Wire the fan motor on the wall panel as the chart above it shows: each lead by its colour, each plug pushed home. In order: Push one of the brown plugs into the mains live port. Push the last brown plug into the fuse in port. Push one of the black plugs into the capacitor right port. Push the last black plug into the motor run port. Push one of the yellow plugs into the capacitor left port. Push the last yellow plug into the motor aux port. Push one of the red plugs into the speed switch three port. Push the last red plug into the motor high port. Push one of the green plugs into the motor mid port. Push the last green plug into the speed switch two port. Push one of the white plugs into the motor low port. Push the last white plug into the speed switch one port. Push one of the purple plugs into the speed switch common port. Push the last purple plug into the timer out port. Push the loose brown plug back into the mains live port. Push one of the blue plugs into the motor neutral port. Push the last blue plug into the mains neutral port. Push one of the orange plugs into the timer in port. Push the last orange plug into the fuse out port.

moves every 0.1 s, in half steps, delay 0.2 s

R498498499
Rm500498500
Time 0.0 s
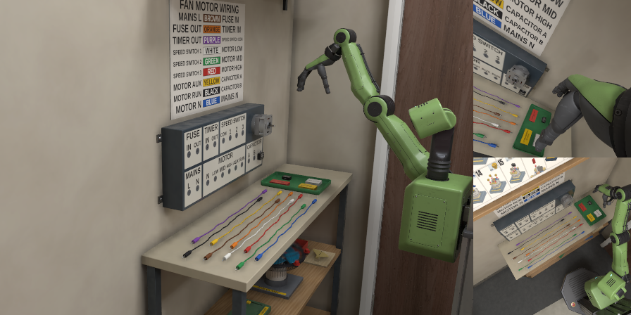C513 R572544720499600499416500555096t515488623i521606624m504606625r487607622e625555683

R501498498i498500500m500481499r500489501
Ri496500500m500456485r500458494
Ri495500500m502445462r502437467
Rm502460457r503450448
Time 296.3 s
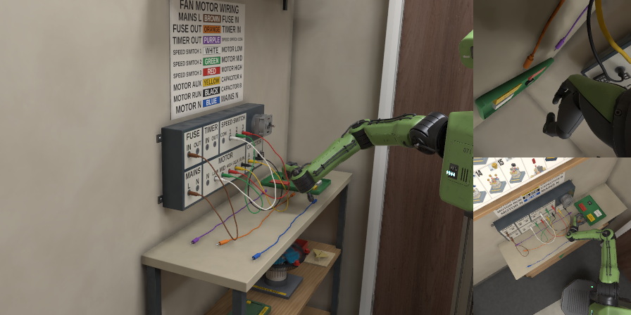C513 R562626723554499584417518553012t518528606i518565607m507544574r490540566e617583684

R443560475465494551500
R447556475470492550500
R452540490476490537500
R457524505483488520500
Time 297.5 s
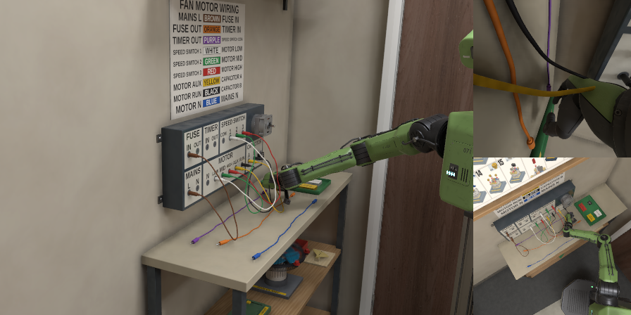C513 R542644720537549579410496544012t518528606i518565607m507544574r490540566e616594679

R467504515492494502500
R465502516491494504500
R467506515491494504500
R471512513490494501500
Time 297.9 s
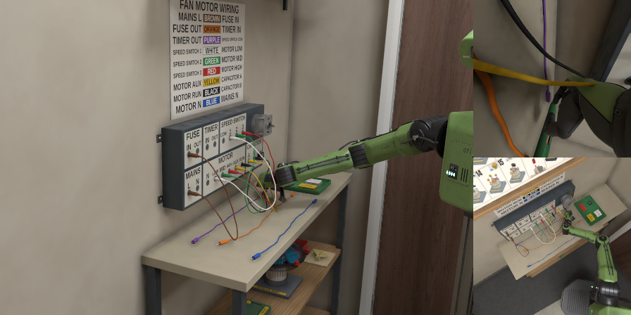C513 R536646723533554577409497541012t518528606i518565607m507544574r490540566e614597677

R483520509490494501500
R493526503492496502500
R503516499
Rt500504500i500496500
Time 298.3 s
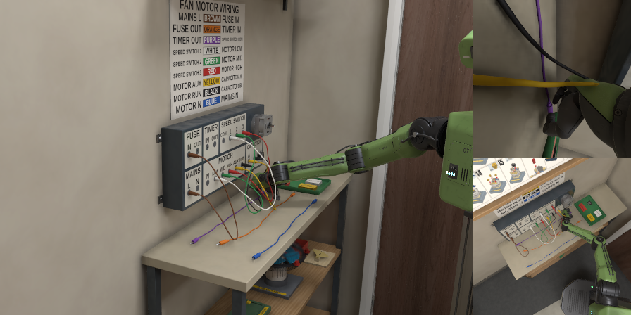C513 R530650726530559575408499538012t518528606i518565607m507544574r490540566e610600673

R505504499500498500500t501504501
R505504499
Rt501503500i501495500
hold
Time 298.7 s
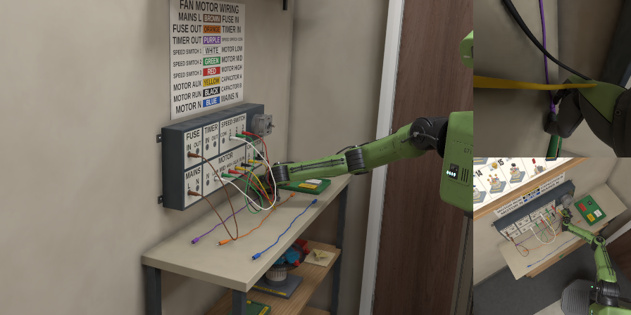C513 R530651726529560574407498537008t516531606i518564608m507544574r490540566e610601673

Rt501502500i501495500
Rt501502500i501495500
Ri501494500
Rt501503500
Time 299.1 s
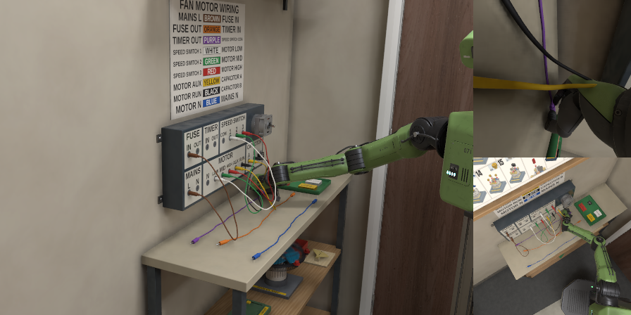C513 R529651726528560574407498537004t517534606i518561608m507544574r490540566e610601673

Ri500494499
Rt500498500i500498499
Rt501501498i501496497m500500499r500500499
Rt501505497i502493496m500500497r500500497
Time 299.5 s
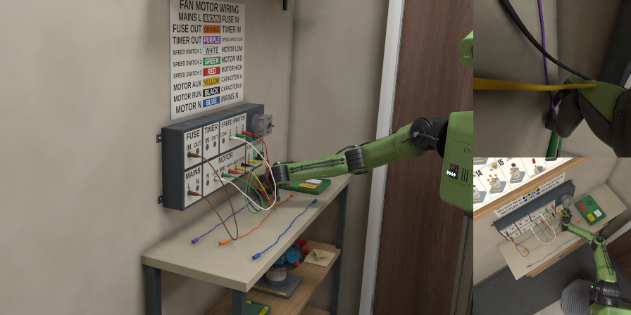C513 R529650726528560574407498537001t517535606i518559609m507544574r490540566e610601673

Rt501508496i502491495
R509502496t501506497m500500497r500500497
R516486493504504498500t501506497m500500497r500500497
R522470490509506496500m500500497
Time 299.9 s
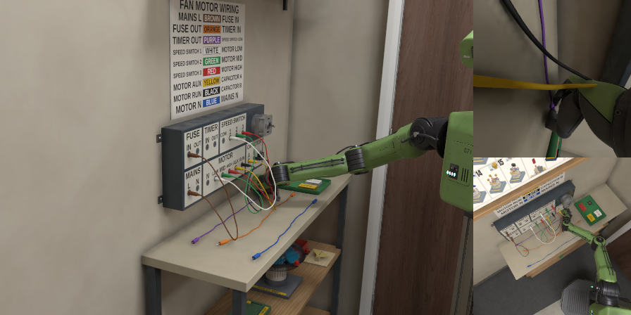C513 R529651726528560574407498537000t518536605i519558607m507544571r490540563e610601673

R535468484513506498500t501507497i501492497m500500497r500500497
R552480475513506498500t501506497i501494497m500500497
R558486474514508497500t500505498m500500497r500501497
R556480480514510497500t500506497i501494497m500500497
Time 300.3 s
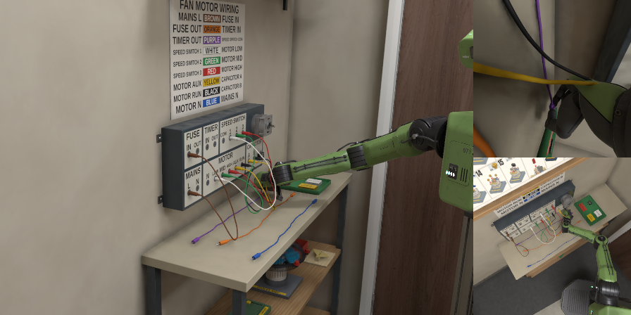C513 R535646724532555577409496540001t518535606i519557608m507544567r490540560e613598676

R556460501522512495500t500507497i501493497r500501498
R559440514530514492500i501492496m500501498r500501499
R573436495537510489500t501509496i501491496r500501499
R588446462540504484500r500501499
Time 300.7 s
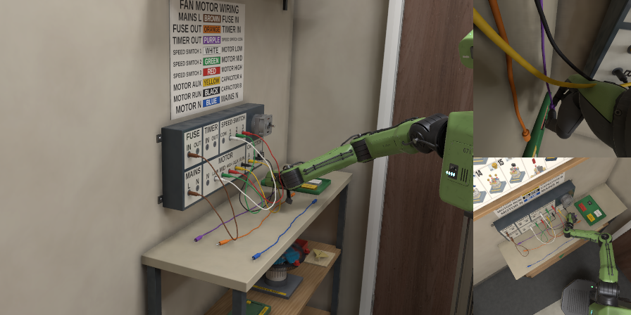C513 R548638723540539583412492547001t518535606i519557608m507544564r490542557e617588682

R593470435534494483500
R591492422524484479500
R578508421515474467500
R559512426511464455500
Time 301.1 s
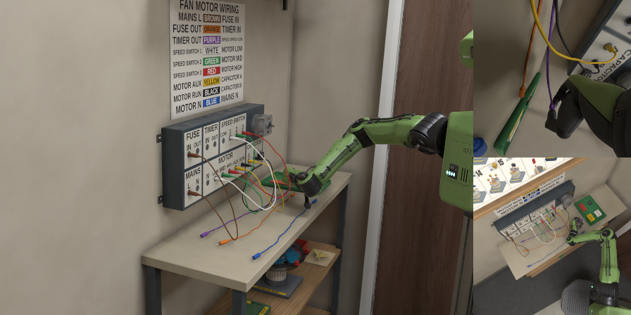C513 R566631711538513591409492540001t518535606i518557608m507545563r490542556e616575685

R535508430512462449500
R515502432514462445500
R501496436515468444500
R493486438518474443500
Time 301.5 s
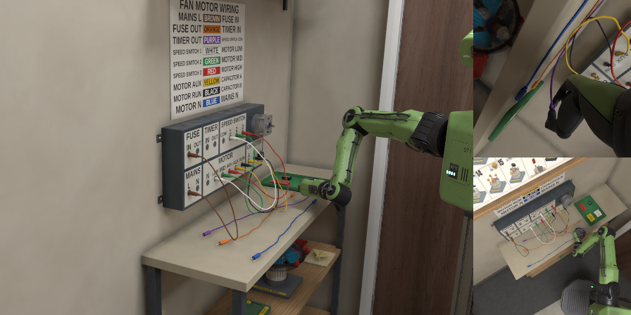C513 R573632698516497599403519516001t518535606i518557609m507545563r490542556e609567683

R474468431517476452500t501508497i502493496r500501500
R455450419514476462500t500505498i501495497
R444438418510478471500
R445434425506480478500
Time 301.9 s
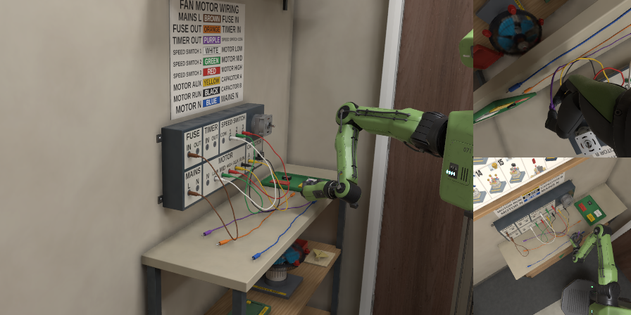C513 R568626684492484598415553501001t518535606i519557609m507545563r490543556e603563680

R445432437506482483500t501506497i501494497
R445434448505482487500t501507496i501493496
R450446456505482491500t501508496i501492496
R457462463503484495500t501509495i502491495
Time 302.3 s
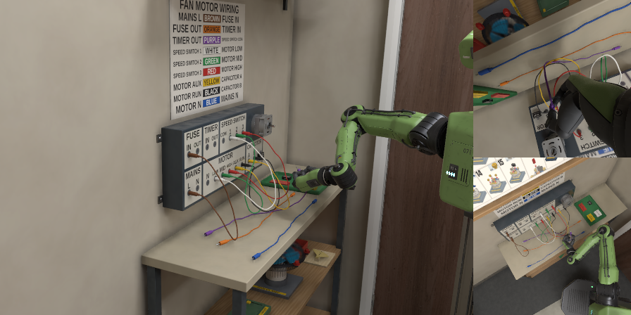C513 R556611671475483595426566493001t517535606i518557609m507545563r490543556e608566682

R473480475502490497500
hold
R496502491t501507497i501492496
Rt501505498i501495497
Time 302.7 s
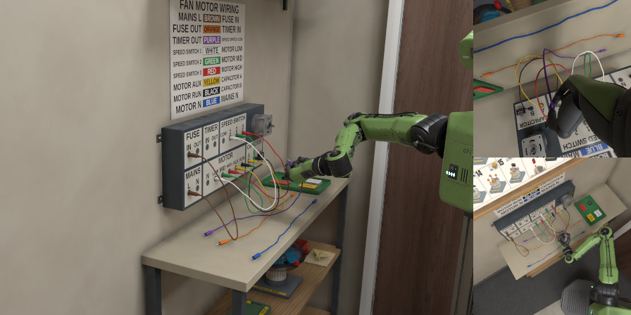C513 R548603666467483593429570487001t518535606i519557609m507545563r490543556e611572683

Rt501504498i501496498
Ri501496498m500500501r500499501
hold
R493498484498498499500t500504498
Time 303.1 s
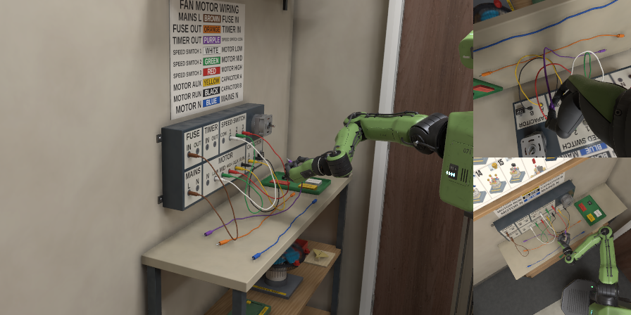C513 R548603666466483593429569487001t518535606i519557609m507545563r490543556e610572683

R483486474496494500500
R468472460493490500500
R453460446489484498500
R444454434489480498500
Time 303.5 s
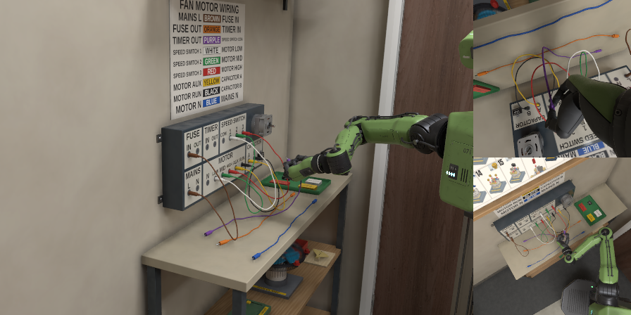C513 R546601663464485592430569484001t518535606i519557609m507545564r490542557e611575683

R438450425488478500500t501505497i501495497
R439450423489480498500t501506497i501494497
R447456429492482498500t501507497i501493496m500500499r500501499
R463472445496486500500t501508496i501492496
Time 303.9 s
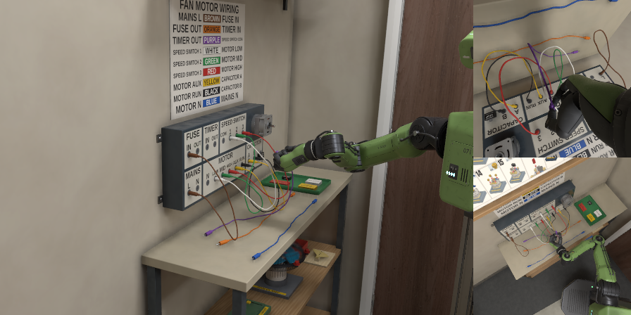C513 R534591651451494587434568468001t518535606i519557608m507545564r490542557e607599673

R482490468t501509496i501491495
Rt501508496i501493496
R498502487t500505498i500495498
Rt500504498i500496498
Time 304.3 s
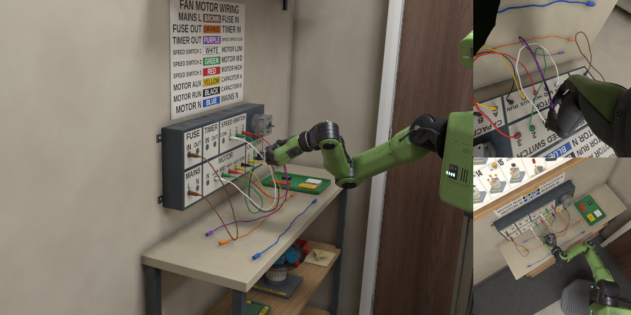C513 R527585644445498583438567460001t518535606i519557608m507545563r490543556e598609659

Rm500500501r500499501 B500500498
Rt501504498 B500500488
B500500471
R500504488 B500500457
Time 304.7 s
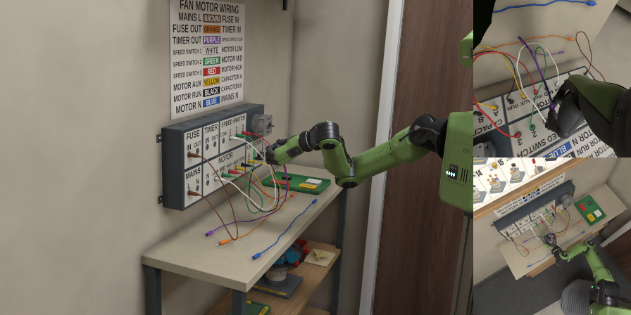C513 R527585645445497583437567461001t517535606i518557609m507545563r490543556e598609659

B500500453
B500500460
B500500477
hold
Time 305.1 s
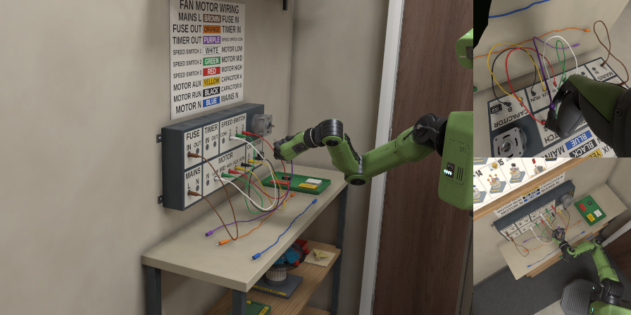C513 R538585663456497590433567469001t518535606i518557609m507545564r490542557e608609668

R492504481
hold
hold
hold
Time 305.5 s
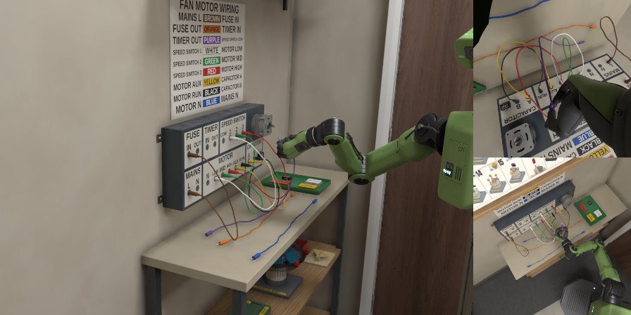C513 R539585666457497590432567470001t518535606i518557609m507545564r490542557e612609670

hold
R491502483500500500500
R475492471497496498500
R453480458491492495500
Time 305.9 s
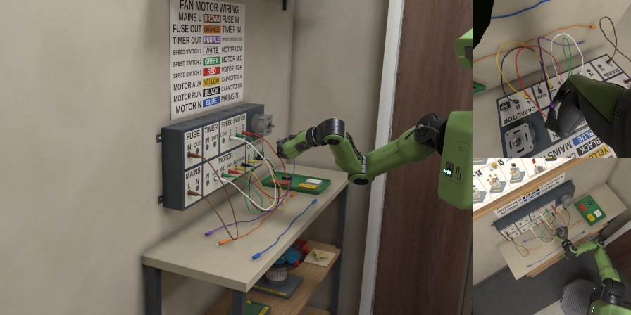C513 R539585666457498590432567470001t518535606i518557609m507545564r490542557e612609670

R432464438489486491500
R420454424488482486500
R413456415487478478500
R411472416487478471500t500506497i501495497
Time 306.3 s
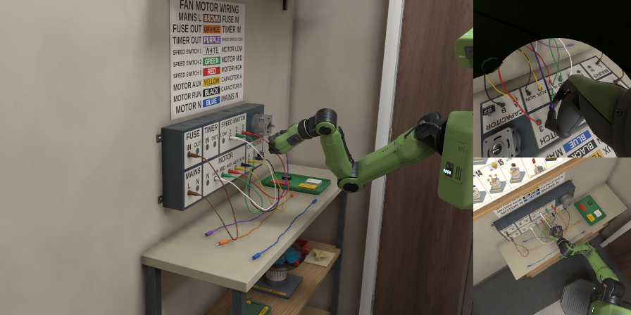C513 R529579659451506587438568460001t518535606i518557609m507545564r490542557e601612658

R414510434487484460500i501494497
R420540459488490453500t501507496i502493496m500500499r500501499
R429534483492496463500t501508496i502492496
R437510500496498476500t501509496i501491495
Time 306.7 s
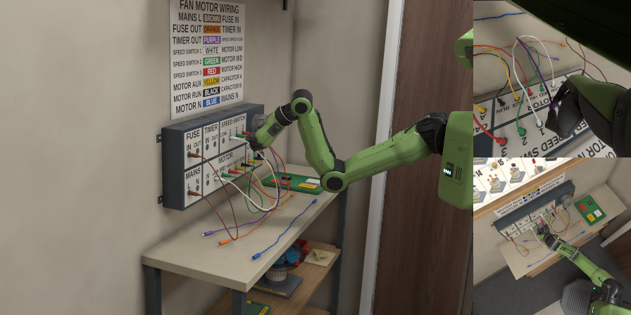C513 R511578647444529578463576446001t517535606i518557609m507545564r490542557e581604635

R448496506497500489500
R456494504
R470496496
Rt501508496i502493496
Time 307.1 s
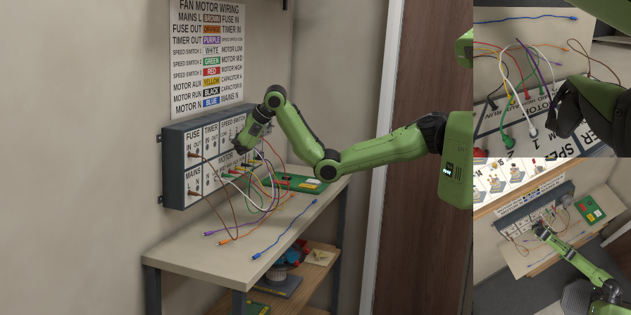C513 R499582650448541575477578442001t518535606i518557609m507545563r490543556e574594629

Rt501505497i501495497
R494496487502500501500t501504498i501496498
Rm500500501r500499501
Rt500504498
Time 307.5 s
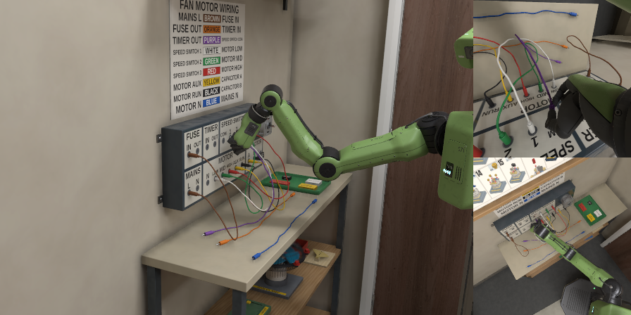C513 R497582651448540575476578442001t518535606i519557608m507545563r490543556e574593629

R488496488
R479496492499502502500
R475496494
R478496494
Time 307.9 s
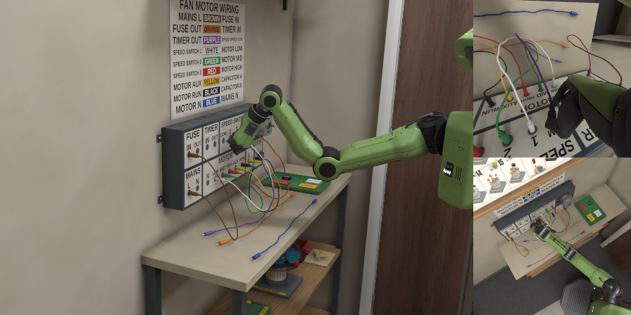C513 R496582651448540575476578442001t518535606i519557609m507545564r490542557e573592629

R482496491
R486496489
R488496488
Rt501505498i501495498
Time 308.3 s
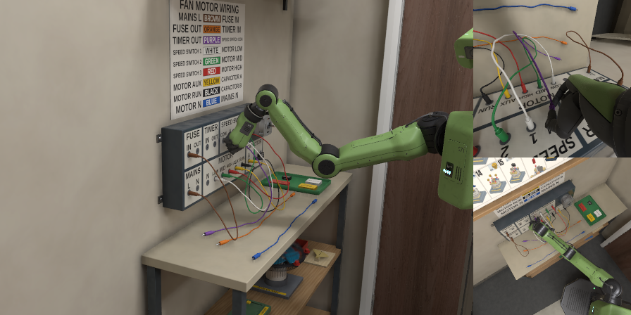C513 R494582652448540575475577442001t518535606i519557608m507545564r490542557e573591629

Rt501506498i501494497
R490498489t501507497
Rt501508497i501493496m500500499r500501499
Rt501512494i502488493m500499500r499500500
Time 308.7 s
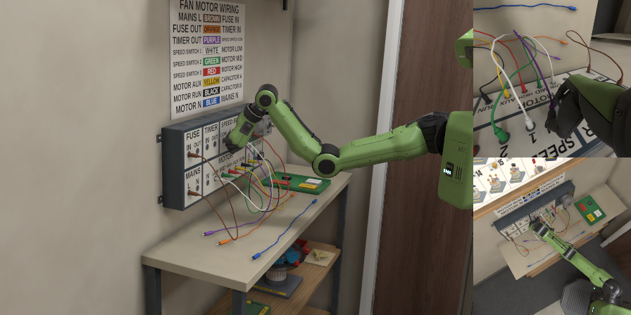C513 R493582652448540575475577442001t518535606i519557608m507545564r490542557e573590629

Rt502519489i503482488
Rt503520488i504481487
Rm500501500
R487498490i504480486m500501499r501501499
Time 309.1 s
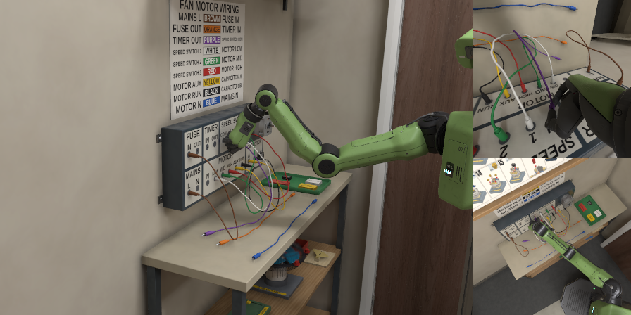C513 R493582652448540575475577442000t518535606i519557608m507544564r489543556e573590629

R486498492t502521487
R484496492
R481498496500502500500
R483498494
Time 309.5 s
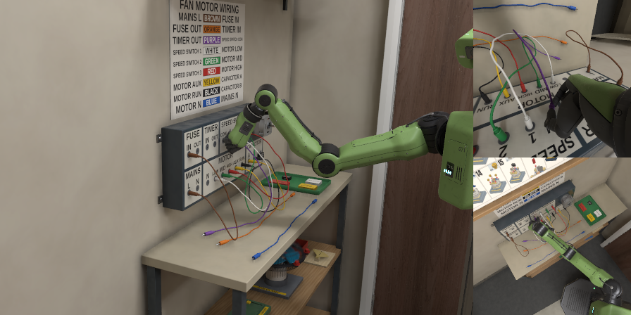C513 R493582652448540575475577441001t519535606i518557608m507545563r490543556e573590629

hold
hold
R489498491
R492498490
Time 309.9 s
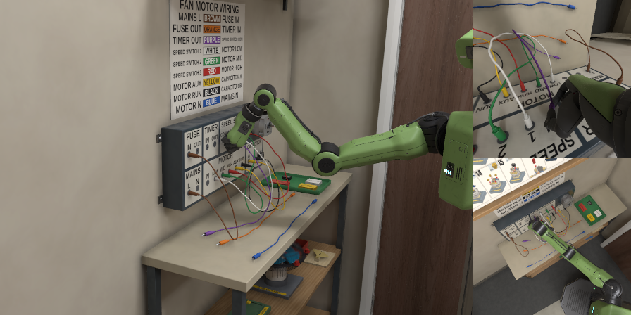C513 R492582653448541575475577441001t519535606i518557608m507545563r490543556e572589629

hold
hold
hold
Rt500512493i502488493
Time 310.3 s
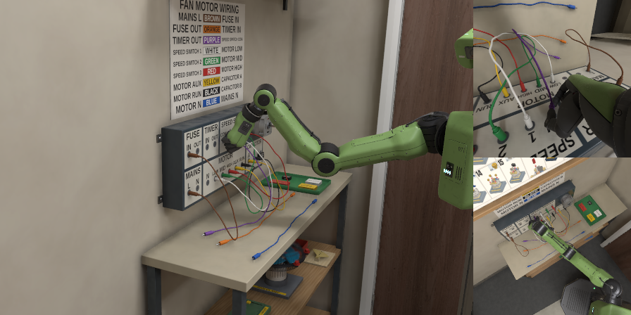C513 R492582653448541575475577441001t519535606i518557608m507545563r490543556e572589629

Rt500501500i500499500
Rt500499500i500501500
Rt500497501i500503500
Rt500496500i500504500
Rt500495501i499504500
Rt499498500i499504500m500499503r500499503
